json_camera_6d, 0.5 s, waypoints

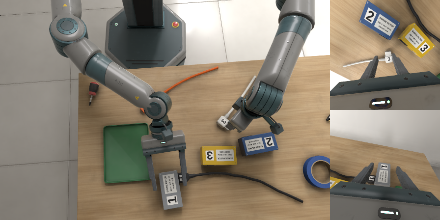R 14 233 768, 13 96 26, -99 15 -4, 85. L 248 37 854, 0 24 97, -66 73 -19, 52. Camera 910, 0 -25 -97
{"right": {"position": [0.014, 0.233, 0.768], "rotation": [0.073, 0.256, -0.964, -0.988, 0.149, -0.035], "gripper": 0.085}, "left": {"position": [0.248, 0.037, 0.854], "rotation": [0.755, 0.636, -0.158, -0.655, 0.732, -0.185], "gripper": 0.052}}

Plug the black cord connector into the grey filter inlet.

{"right": {"position": [0.008, 0.179, 0.722], "rotation": [0.072, 0.263, -0.962, -0.988, 0.150, -0.034], "gripper": 0.085}, "left": {"position": [0.265, 0.002, 0.813], "rotation": [0.756, 0.636, -0.156, -0.655, 0.733, -0.183], "gripper": 0.052}}
